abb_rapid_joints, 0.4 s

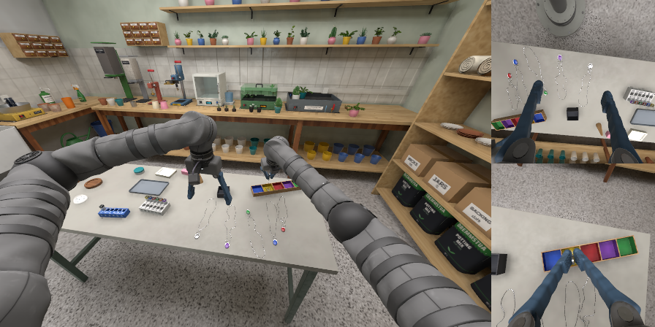R joints 71 -6 -54 43 61 -89 -137, 776 26 106, 46 7 -89, 35 -93 11, 3. L joints 91 49 -81 112 137 -123 105, 481 218 210, 0 0 -100, 0 100 0, 124. Camera 107 17 625, 81 16 -56, 19 -98 0
T_ROB_R: MoveAbsJ [70.9,-5.7,-53.7,42.6,61.3,-89.5,-136.8], vmax, fine, tool0;
T_ROB_R: g_MoveTo 2.8;
T_ROB_L: MoveAbsJ [91.0,48.9,-81.0,111.5,136.6,-122.6,105.5], vmax, fine, tool0;
T_ROB_L: g_MoveTo 124.0;

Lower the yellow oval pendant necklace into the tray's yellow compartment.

T_ROB_R: MoveAbsJ [67.3,-7.8,-57.8,36.2,54.4,-78.1,-139.8], vmax, fine, tool0;
T_ROB_R: g_MoveTo 0.4;
